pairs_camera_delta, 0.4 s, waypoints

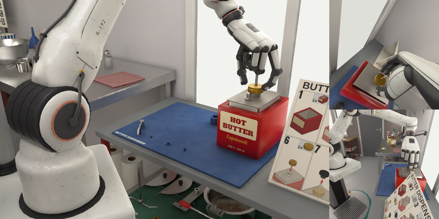R 285 -89 1027, 2 93 36, 75 23 -62, 55, tips 21 29 177, 34 105 179, 9 105 178, -14 58 88, -31 57 80. Base. Camera 552, -3 -92 -39

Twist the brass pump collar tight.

position x=+0 y=-1 z=-2 rotation rx=-0.4 ry=-36.7 rz=-15.4 grip=-1 thumb thumb_x=+0 thumb_y=+0 thumb_z=+0 index index_x=+0 index_y=-1 index_z=+0 middle middle_x=+0 middle_y=+0 middle_z=+0 ring ring_x=+0 ring_y=-1 ring_z=+5 little little_x=+1 little_y=+0 little_z=+3 | base forward=+0 left=+0 turn_left=+0.0
